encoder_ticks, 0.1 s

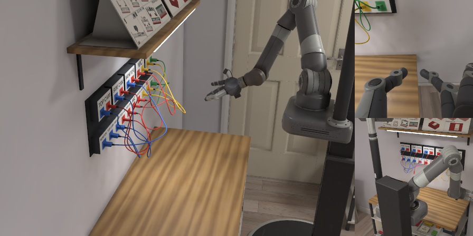R joints 70 39 36 138 -31 -45 94, 580 -162 1002, 86 13 -49, 12 -99 -6, 31, tips 0 -28 176, 30 124 158, 0 26 178, -30 125 157. Torso joints 826. Base. Camera -7 1846 1852, 32 -85 -42, -93 -36 1
2844,2489,2462,3619,1693,1539,3116,31,0,-28,176,30,124,158,0,26,178,-30,125,157,826,0,0,2048

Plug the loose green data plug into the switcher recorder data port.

2849,2450,2469,3624,1654,1610,3140,30,0,-28,176,30,125,157,0,26,178,-30,125,157,826,0,0,2048
